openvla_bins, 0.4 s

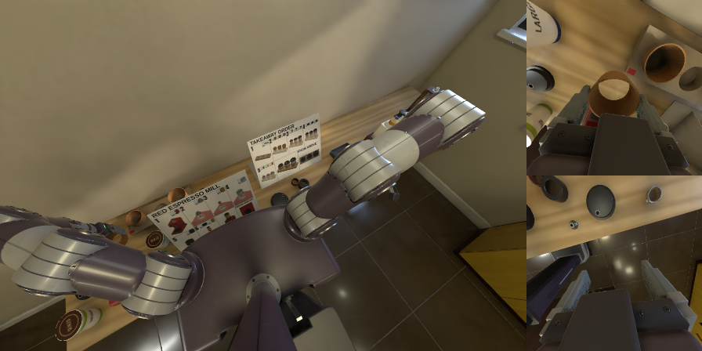R 435 57 766, 0 46 89, 91 -36 18, 94. L -658 276 763, -3 46 89, 75 -58 33, 84. Base. Camera 936, 0 -46 -89

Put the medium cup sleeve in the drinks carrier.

128 128 128 128 128 128 255 174 56 140 128 101 76 217 128 128 128
